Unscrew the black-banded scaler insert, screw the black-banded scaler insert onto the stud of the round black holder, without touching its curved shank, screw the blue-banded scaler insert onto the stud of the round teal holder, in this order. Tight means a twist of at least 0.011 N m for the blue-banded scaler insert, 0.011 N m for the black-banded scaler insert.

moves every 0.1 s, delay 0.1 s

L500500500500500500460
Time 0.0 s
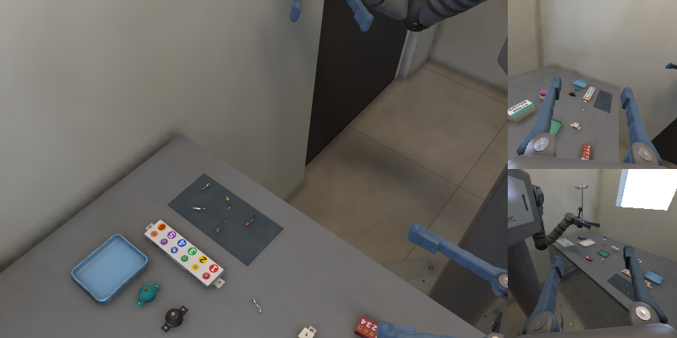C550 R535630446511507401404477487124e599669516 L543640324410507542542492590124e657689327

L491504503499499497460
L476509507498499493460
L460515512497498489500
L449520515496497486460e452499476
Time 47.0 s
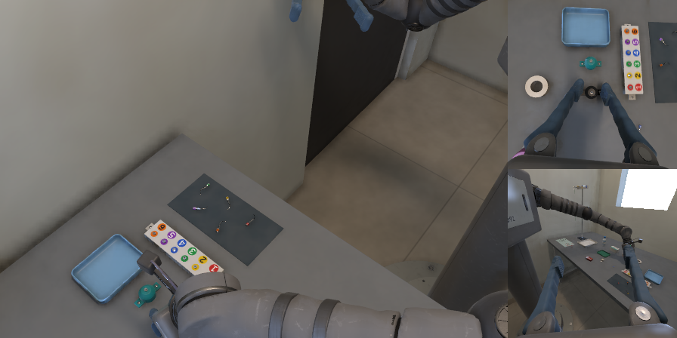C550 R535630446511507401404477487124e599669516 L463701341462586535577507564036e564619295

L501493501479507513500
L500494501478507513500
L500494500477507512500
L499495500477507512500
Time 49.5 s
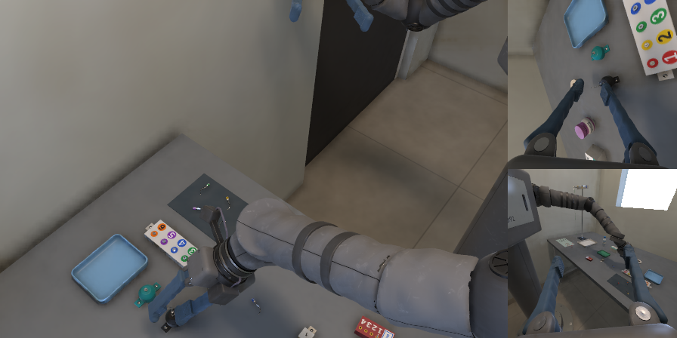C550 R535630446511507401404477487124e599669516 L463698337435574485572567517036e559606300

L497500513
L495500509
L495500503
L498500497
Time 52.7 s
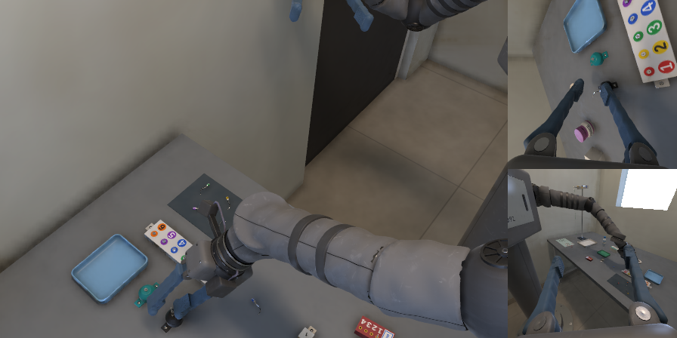C550 R535630446511507401404477487124e599669516 L462698338435575485573567517036e559606301

L503500495
L502500503
L500500509
L498500513
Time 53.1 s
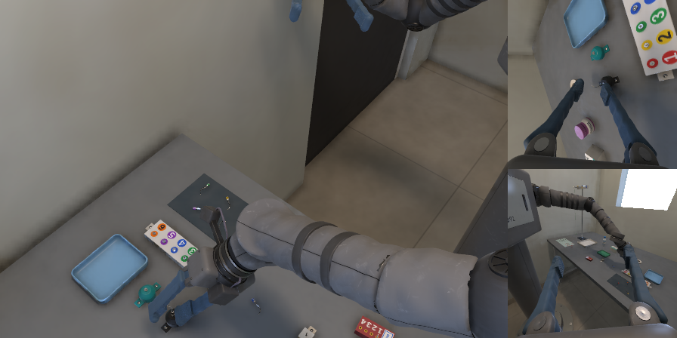C550 R535630446511507401404477487124e599669516 L462698337435574485572567517036e559606300

L497500513
L496500509
L496500503
L498500497
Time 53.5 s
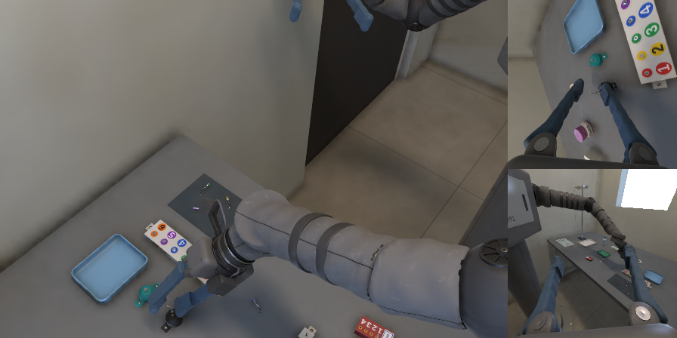C550 R535630446511507401404477487124e599669516 L461698341435574485572567517036e558607303

L500500491
L501500487
L502500486
L501500489
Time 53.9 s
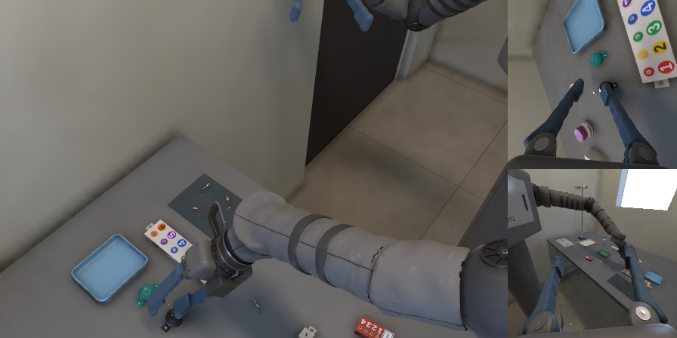C550 R535630446511507401404477487124e599669516 L462698338435575485573567517036e559607301

hold
hold
hold
hold
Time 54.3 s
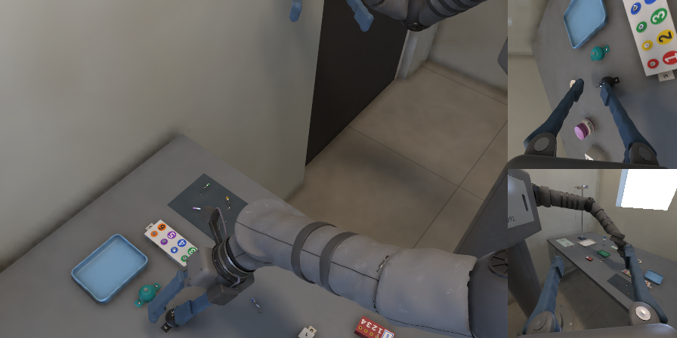C550 R535630446511507401404477487124e599669516 L462698336435575485573567517036e560607300

L500499500
L502499501
L501499505
L501499509
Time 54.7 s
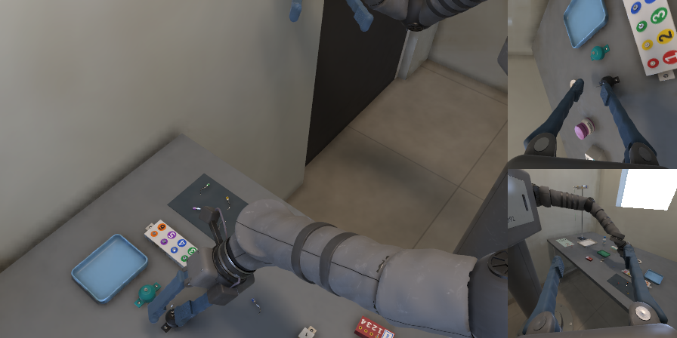C550 R535630446511507401404477487124e599669516 L462698336435574485572567517036e560606300

L499500513
L497501513
L496501509
L496501503
